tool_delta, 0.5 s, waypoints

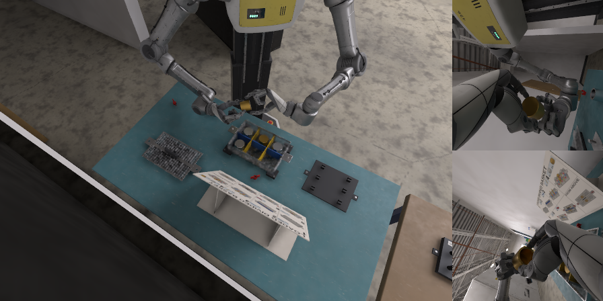R 45 801 661, 92 -38 10, 11 0 -99, 23, tips 14 23 134, 16 77 135, 7 48 68, -11 47 60. L 81 789 665, -94 33 -10, 31 67 -67, 34, tips 13 -15 134, 16 -83 136, 6 -47 80, -11 -43 71. Base. Camera 1843, -3 87 49, 100 3 0

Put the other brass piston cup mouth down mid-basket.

R500500500500500500484t500535488i506465486m500499500r500499500 L500499502500500500490t501494500i500505500m500500500r500500500 B500500500
